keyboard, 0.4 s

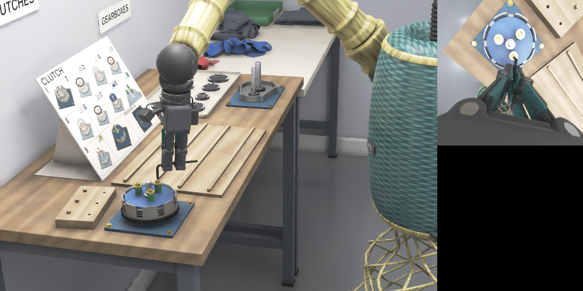R -124 668 1490, -9 100 2, -24 -5 97, 4. Base. Camera 793, -1 39 92, 100 3 0

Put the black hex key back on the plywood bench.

> r11 x4
